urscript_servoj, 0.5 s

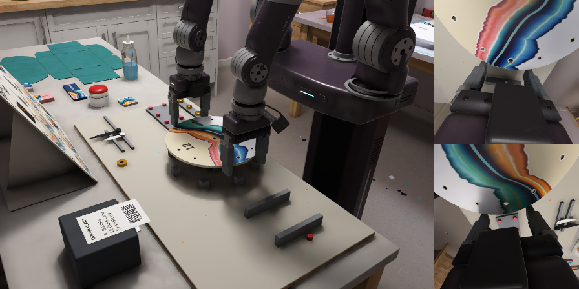R joints -12 21 28 110 -3 21 -73, 385 -122 83, 1 -2 -100, 100 -4 1, 81. L joints -10 15 39 101 -2 25 -80, 394 131 82, 0 2 -100, -100 4 0, 81. Torso joints 715. Base. Camera 862 685 562, -50 -70 -51, -83 56 3
servoj([-0.2148, 0.3628, 0.4826, 1.9207, -0.0437, 0.3725, -1.2775]) # right
rq_move(35) # right
servoj([-0.1830, 0.2668, 0.6784, 1.7564, -0.0390, 0.4379, -1.3888]) # left
rq_move(35) # left
set_torso([0.715])
set_base([0.000, 0.000, 0.0000])

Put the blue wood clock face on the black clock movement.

servoj([-0.2199, 0.3762, 0.4853, 1.9112, 0.0080, 0.3590, -1.3206]) # right
rq_move(38) # right
servoj([-0.1903, 0.2794, 0.6823, 1.7484, -0.0026, 0.4230, -1.4106]) # left
rq_move(39) # left
set_base([0.000, 0.000, 0.0001])
